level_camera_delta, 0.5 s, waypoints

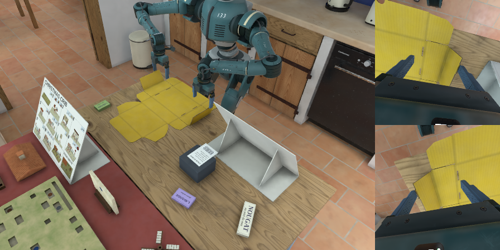R -153 937 1425, 1 100 -3, 66 -3 -75, 110. L 84 930 1159, -1 100 1, 67 1 -74, 110. Base. Camera 1816, 0 69 72, 100 0 0

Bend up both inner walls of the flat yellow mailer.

R470510515499503498500 L510515475503501503500 B500500500
